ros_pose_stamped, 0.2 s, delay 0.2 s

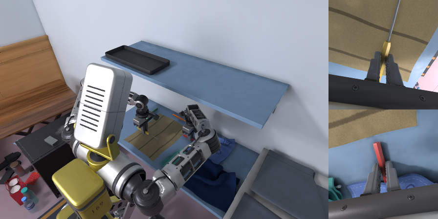R 544 -64 13, 1 0 -100, 100 1 1, 12. L 391 158 54, -1 1 -100, -100 -4 1, 12. Base. Camera -152 -477 873, 59 51 -63, 64 -76 -3
right_pose: {position: {x: 0.5436, y: -0.0637, z: 0.0132}, orientation: {x: 0.704, y: 0.710, z: 0.003, w: 0.000}}
right_gripper: {position: 0.0116}
left_pose: {position: {x: 0.3906, y: 0.1583, z: 0.0543}, orientation: {x: 0.721, y: -0.693, z: -0.004, w: 0.000}}
left_gripper: {position: 0.0116}
base: {forward: 0.0000, left: 0.0000, turn_left: 0.000}

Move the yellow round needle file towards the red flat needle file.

right_pose: {position: {x: 0.5435, y: -0.0637, z: 0.0132}, orientation: {x: 0.704, y: 0.711, z: 0.003, w: 0.000}}
right_gripper: {position: 0.0000}
left_pose: {position: {x: 0.3826, y: 0.1465, z: 0.0365}, orientation: {x: 0.703, y: -0.711, z: -0.004, w: -0.001}}
left_gripper: {position: 0.0000}
base: {forward: -0.0001, left: 0.0000, turn_left: 0.000}
